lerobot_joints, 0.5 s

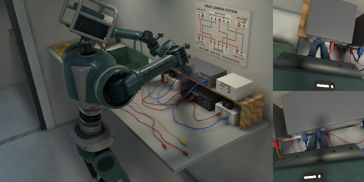R joints 101 2 -108 71 -106 67 -104, 602 39 200, 54 0 -84, 0 -100 0, 15. L joints 103 49 -108 95 -109 59 -127, 599 259 204, 55 0 -84, 0 -100 -1, 15. Torso joints 481. Base. Camera -390 -1240 933, 40 79 -46, 86 -49 -9
{"right_j1.pos": 101.2, "right_j2.pos": 2.2, "right_j3.pos": -107.6, "right_j4.pos": 71.5, "right_j5.pos": -106.0, "right_j6.pos": 66.6, "right_j7.pos": -104.0, "right_grip.pos": 13, "left_j1.pos": 102.9, "left_j2.pos": 49.1, "left_j3.pos": -107.9, "left_j4.pos": 95.1, "left_j5.pos": -108.6, "left_j6.pos": 59.2, "left_j7.pos": -126.9, "left_grip.pos": 13, "t1.pos": 481.2, "forward.pos": 0.0, "left.pos": 0.0, "turn_left.pos": 0.0}

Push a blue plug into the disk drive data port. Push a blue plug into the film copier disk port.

{"right_j1.pos": 102.0, "right_j2.pos": 3.2, "right_j3.pos": -108.0, "right_j4.pos": 74.8, "right_j5.pos": -108.0, "right_j6.pos": 66.5, "right_j7.pos": -100.9, "right_grip.pos": 0, "left_j1.pos": 103.1, "left_j2.pos": 50.8, "left_j3.pos": -108.0, "left_j4.pos": 98.2, "left_j5.pos": -111.5, "left_j6.pos": 58.9, "left_j7.pos": -124.3, "left_grip.pos": 0, "t1.pos": 481.2, "forward.pos": 0.8, "left.pos": 0.1, "turn_left.pos": 0.0}
